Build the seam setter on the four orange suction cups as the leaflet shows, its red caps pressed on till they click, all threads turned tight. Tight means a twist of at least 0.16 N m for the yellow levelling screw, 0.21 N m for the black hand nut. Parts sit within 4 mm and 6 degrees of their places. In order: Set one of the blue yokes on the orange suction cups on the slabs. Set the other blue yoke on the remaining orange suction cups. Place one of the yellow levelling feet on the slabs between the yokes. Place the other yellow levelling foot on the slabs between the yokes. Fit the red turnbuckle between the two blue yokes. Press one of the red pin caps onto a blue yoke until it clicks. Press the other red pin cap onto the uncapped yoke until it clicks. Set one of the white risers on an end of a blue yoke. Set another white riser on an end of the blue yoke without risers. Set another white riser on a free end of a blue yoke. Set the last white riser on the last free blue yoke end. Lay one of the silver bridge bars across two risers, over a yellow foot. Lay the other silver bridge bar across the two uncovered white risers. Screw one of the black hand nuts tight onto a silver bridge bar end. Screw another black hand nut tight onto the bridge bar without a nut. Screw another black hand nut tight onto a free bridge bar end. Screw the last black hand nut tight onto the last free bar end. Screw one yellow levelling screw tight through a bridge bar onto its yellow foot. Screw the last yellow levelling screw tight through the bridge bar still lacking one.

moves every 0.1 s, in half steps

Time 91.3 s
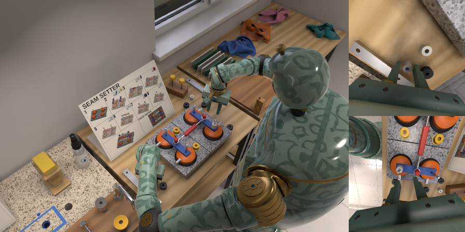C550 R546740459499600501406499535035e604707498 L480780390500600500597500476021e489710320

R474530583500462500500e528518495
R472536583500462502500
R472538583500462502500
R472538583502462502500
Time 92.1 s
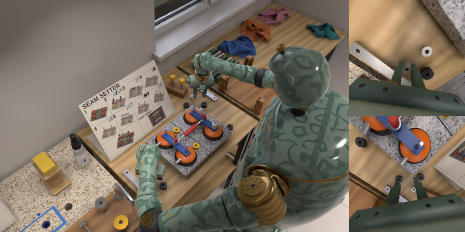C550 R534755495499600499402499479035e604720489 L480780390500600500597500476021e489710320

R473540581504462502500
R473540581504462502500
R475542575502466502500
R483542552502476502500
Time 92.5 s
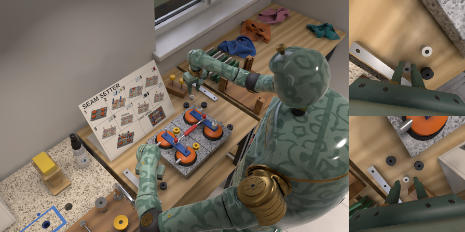C550 R528764512499600499412499453035e595722485 L480780390500600500597500476021e489710320

R492538525504488502500
R499522508
R500508502
hold
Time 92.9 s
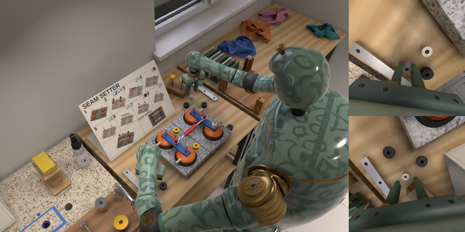C550 R527769515499600500414499448035e593722484 L480780390500600500597500476021e489710320

hold
L502476500
L502448504
L506422522500504500500
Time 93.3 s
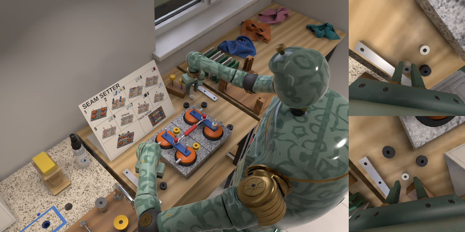C550 R527769515499600501414499448035e593722484 L480775391499600500597501476021e488708319

L514412541500508498500
L520418562500510498500
L524432580500512500500
L526440590500514500500
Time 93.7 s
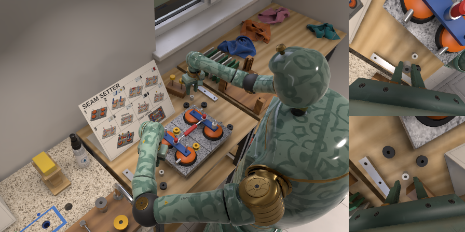C550 R527769515499600501414499448035e593722484 L484758403500600500595500469021e485700330

L527444592500514500500
L527446592500514500500
L527446592502516502500e519472593
L527446592502516502500e526474590
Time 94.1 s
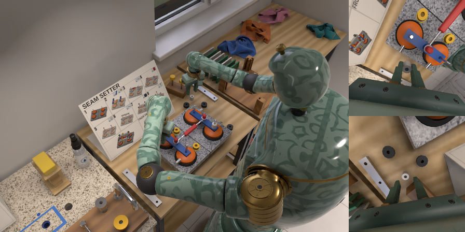C550 R527769515499600501414499448035e593722484 L490746423500600500591500458021e487693351

L526452586502514500500
L520480560502508500500
L511510531500504502500
L503516512500502500500
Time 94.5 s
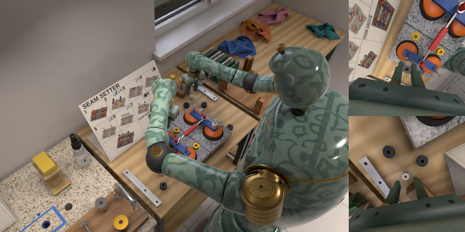C550 R527769515499600501414499448035e593722484 L494741437500600499588500452021e493690364

hold
hold
hold
hold
L504506500
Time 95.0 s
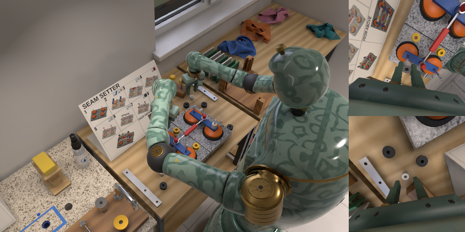C550 R527769515499600501414499448035e593722484 L494742438500600500588500452021e493690365

L508512501
L506514501
L502514500
hold
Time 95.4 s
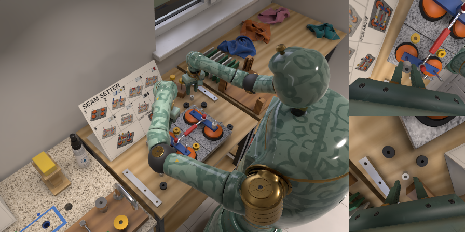C550 R527769515499600501414499448035e593722484 L495745438500600500588500452021e494692365

L500502500
hold
hold
L500506498
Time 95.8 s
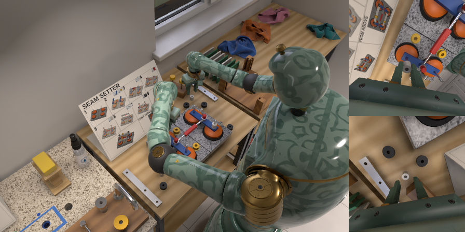C550 R527769515499600501414499448035e593722484 L495746438500600500588500452021e494692365

L500514498
L500516498
L502514500
L502508500
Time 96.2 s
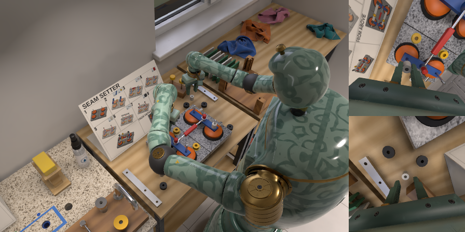C550 R527769515499600501414499448035e593722484 L495748438500600500588500452021e495694365

L502508500
hold
hold
L502500500
L502494498
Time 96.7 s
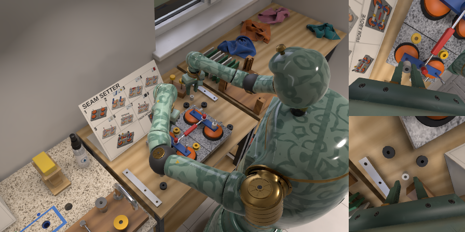C550 R527769515499600501414499448035e593723484 L495748438500600500588500452021e495694365

L502492498
L502496498
L502506500
L500512500
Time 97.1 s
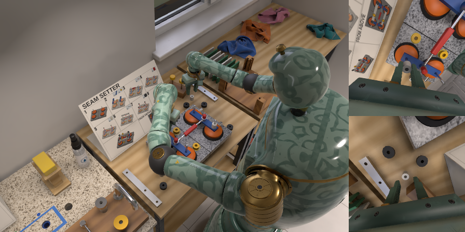C550 R527769515499600501414499448035e593722484 L495749438500600500588500452021e494694365

L500508500
hold
hold
L502512500
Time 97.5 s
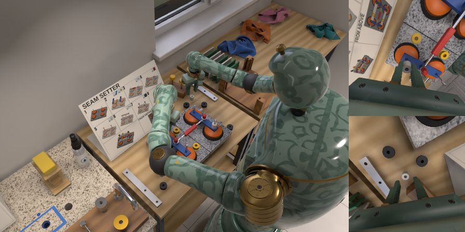C550 R527769515499600501414499448035e593722484 L495750438500600500588500452021e495694365

L500524500
L500532500
L500532500
L502524498
